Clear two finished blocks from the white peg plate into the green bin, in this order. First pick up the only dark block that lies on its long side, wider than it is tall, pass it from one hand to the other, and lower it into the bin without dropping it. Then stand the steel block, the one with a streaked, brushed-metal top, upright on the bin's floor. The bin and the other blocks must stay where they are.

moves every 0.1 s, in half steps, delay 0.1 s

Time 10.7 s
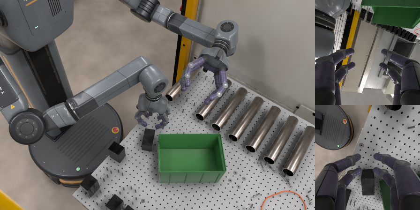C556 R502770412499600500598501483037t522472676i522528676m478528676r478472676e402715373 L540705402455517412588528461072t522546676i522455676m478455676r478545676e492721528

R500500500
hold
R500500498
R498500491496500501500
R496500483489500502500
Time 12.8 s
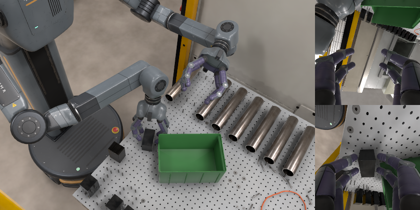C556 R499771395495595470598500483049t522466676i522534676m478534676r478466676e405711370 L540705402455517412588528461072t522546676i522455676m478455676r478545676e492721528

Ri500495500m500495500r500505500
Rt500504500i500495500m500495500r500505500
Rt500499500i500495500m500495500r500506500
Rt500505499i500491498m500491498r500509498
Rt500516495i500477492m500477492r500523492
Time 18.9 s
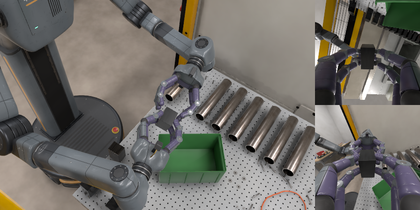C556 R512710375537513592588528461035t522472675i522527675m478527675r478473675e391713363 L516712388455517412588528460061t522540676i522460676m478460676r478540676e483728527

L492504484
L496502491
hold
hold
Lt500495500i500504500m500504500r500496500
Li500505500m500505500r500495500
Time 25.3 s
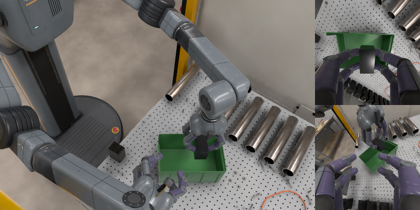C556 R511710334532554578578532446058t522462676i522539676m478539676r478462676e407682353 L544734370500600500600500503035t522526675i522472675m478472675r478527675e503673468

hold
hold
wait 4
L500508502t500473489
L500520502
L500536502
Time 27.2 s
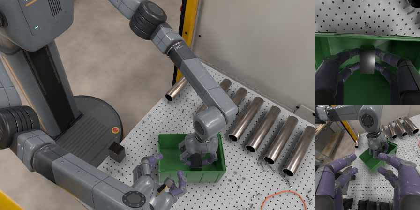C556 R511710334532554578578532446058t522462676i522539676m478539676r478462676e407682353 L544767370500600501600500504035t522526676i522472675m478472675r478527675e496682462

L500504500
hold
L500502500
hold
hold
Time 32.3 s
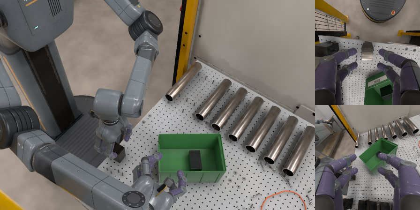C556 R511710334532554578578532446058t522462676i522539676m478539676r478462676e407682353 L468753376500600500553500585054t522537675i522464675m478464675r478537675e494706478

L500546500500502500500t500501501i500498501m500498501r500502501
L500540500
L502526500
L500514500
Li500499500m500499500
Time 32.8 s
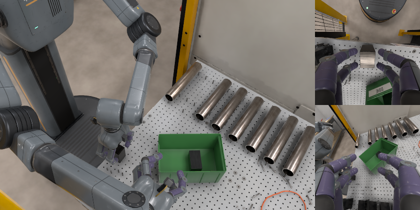C556 R511710334532554578578532446058t522462676i522539676m478539676r478462676e407682353 L469763376500600500554500584055t522537676i522463676m478463676r478537676e492708479

hold
hold
Lt500495500i500506500m500506500r500495500
hold
Lt500495500r500495500
Lt500494500i500506500m500506500r500495500
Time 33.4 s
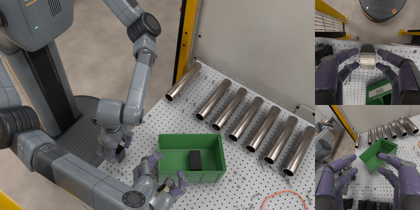C556 R511710334532554578578532446058t522462676i522539676m478539676r478462676e407682353 L468764376500600500554500584046t522533676i522467676m478467676r478534676e492709479

Lt500495500i500506500m500506500r500495500
Lt500495500i500506500m500506500r500495500
Lt500494500i500506500m500506500r500495500
Lt500499500i500501500m500500499r500499500
Lt500489497i500516495m500515495r500485496
Lt500479492i500530488m500530488r500471489
Lt500471487i500541480m500541481r500461481
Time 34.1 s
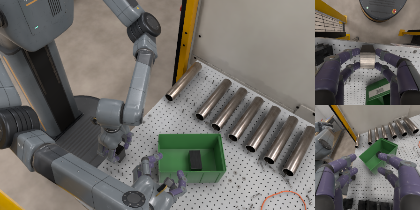C556 R511710334532554578578532446058t522462676i522539676m478539676r478462676e407682353 L468764376500600500554500584036t522528677i522472677m478472676r478528676e492709479

Li500540481r500462482
Lt500473488m500539482
Lr500463483
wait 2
L500492500
L500486500
L502470500
L504452499500502500500
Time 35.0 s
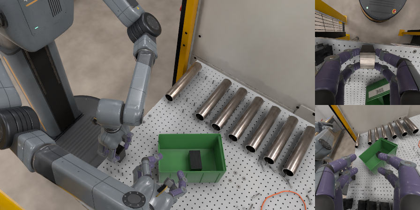C556 R511710334532554578578532446058t522462676i522539676m478539676r478462676e407682353 L469763376500600500554500584033t522526676i522474676m478474676r478526675e492709479

L511438496500508502500
L519422496499512504500e511478490
L532416493499518504500e514472491
L545416490499524504500e520460486
L559420487501530504500e524448485
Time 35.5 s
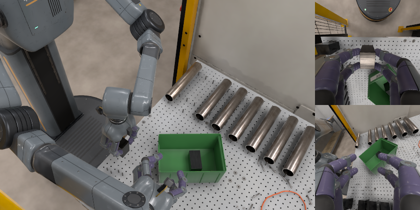C556 R511710334532554578578532446058t522462676i522539676m478539676r478462676e407682353 L475746375497600500563502577033t522526676i522474676m478474676r478526675e495703478

L567422485501534504500e536426486
L574424485501536502500e542408489
L577430485500536502500e529420488
L577440485500536502500e515442489
L577452485500536498500e507454489
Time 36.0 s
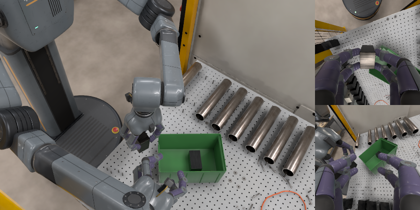C556 R511710334532554578578532446058t522462676i522539676m478539676r478462676e407682353 L495727371494600502585504552033t522526676i522474676m478474676r478526675e504684474

L579466486499536496500e504460491
L579480488497536495500e504466493
L578496492497534495500e503476497
L575504495497532495500e501482496
L564508497497528495500e502484500
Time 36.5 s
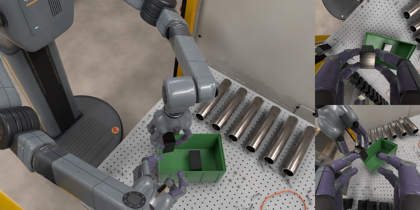C556 R511711334532554578578532446058t522462676i522539676m478539676r478462676e407682353 L517724368497600502598502520033t522526676i522474676m478474676r478526675e505674471

L548508497497522497500
L531504497497514497500
L519500498497510497500
L508496502
hold
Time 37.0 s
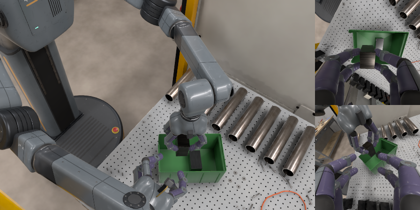C556 R511710334532554578578532446058t522462676i522539676m478539676r478462676e407682353 L528727367499600500600501503033t522526676i522474676m478474676r478526675e505672470

hold
hold
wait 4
L498500501
L498512501
L497532503
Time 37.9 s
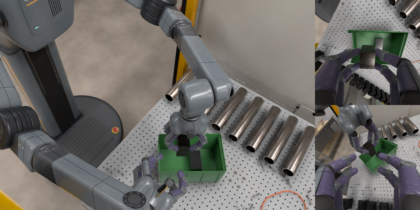C556 R511710334532554578578532446058t522462676i522539676m478539676r478462676e407682353 L528728367500600500600500504033t522526676i522474676m478474676r478526675e505673470

L497546503
L497562503
L500570502
L497574503
L497568503
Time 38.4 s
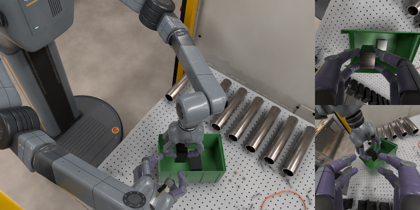C556 R511710334532554578578532446058t522462676i522539676m478539676r478462676e407682353 L528744367499600500600501503033t522526676i522474676m478474676r478526675e503679470

L498556501
L498542501499500498500
L496526501
L498512501
L500502502
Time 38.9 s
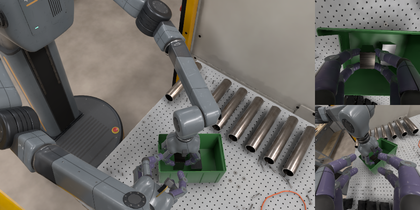C556 R511711334532554578578532446058t522462676i522539676m478539676r478462676e407682353 L527761367500600500600500504033t522526676i522474676m478474676r478526675e501685470

L499498504
L500494502
hold
hold
L498500501t500486495i500521492m500521493r500480493
Lt500499500i500501500m500501500r500499500
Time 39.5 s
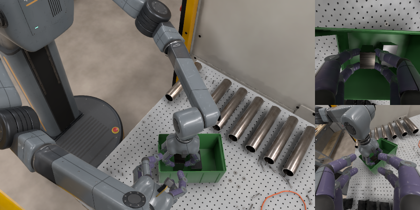C556 R511710334532554578578532446058t522462676i522539676m478539676r478462676e407682353 L528763367500600500600500504033t522526676i522474676m478474676r478526675e500686470

Lt500501500i500499500m500499500r500501500
Lt500502500i500497500m500497500r500502500
L500500502t500503500i500497500m500497500r500503500
Lt500505500i500494500m500494500r500505500
Lt500505500r500505500
Lt500503500r500503500
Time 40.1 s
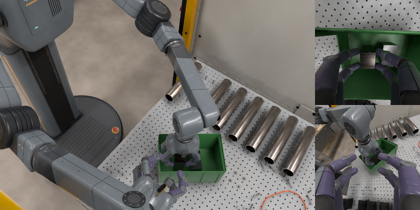C556 R511710334532554578578532446058t522462676i522539676m478539676r478462676e407682353 L527763367500600500600500504042t522531676i522469676m478469676r478531676e500686470

hold
L500500500
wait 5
L502500500
hold
L500500500
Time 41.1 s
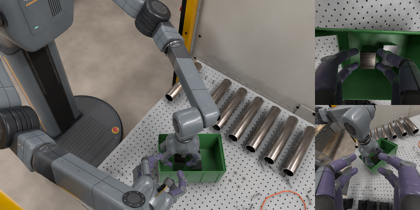C556 R511710334532554578578532446058t522462676i522539676m478539676r478462676e407682353 L527763367500600500600500504049t522534676i522466676m478466676r478534676e500686470

hold
hold
L500490500
L500478500
L500460500
L500446500
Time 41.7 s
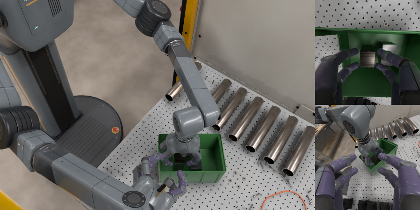C556 R511710334532554578578532446058t522462676i522539676m478539676r478462676e407682353 L528761367501600500600499504049t522534676i522466676m478466676r478534676e501685470

L500428502
L496418507t500504500i500497500m500497500r500504500
L490414516t500512500i500488500m500488500r500512500
L483418527t500520500i500480500m500480500r500520500
L476426542e526492539
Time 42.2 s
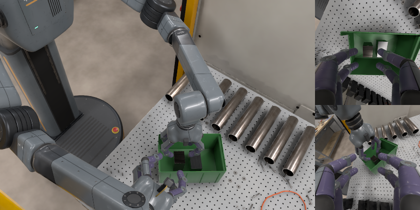C556 R511710334532554578578532446058t522462676i522539676m478539676r478462676e407682353 L526741369501600499600499504056t522538676i522463676m478463676r478538676e505679474

L470436550e524500545
L470450550
L473462545
L480476534
L487486522
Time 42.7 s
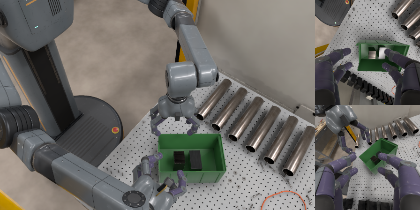C556 R511710335532554578578532446058t522462676i522539676m478539676r478462676e407682353 L519725381501600499600499504089t522554676i522446676m478446676r478554676e512678486

L493494511
hold
hold
hold
hold
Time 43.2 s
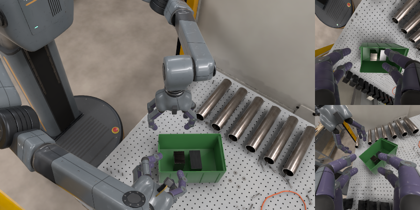C556 R511710334532554578578532446058t522462676i522539676m478539676r478462676e407682353 L517723384501600500600499504089t522554676i522446676m478446676r478554676e513678488

hold
hold
hold
hold
hold
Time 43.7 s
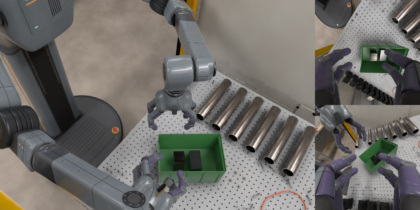C556 R511710334532554578578532446058t522462676i522539676m478539676r478462676e407682353 L517723384500600500600500504089t522554676i522446676m478446676r478554676e513678488

hold
hold
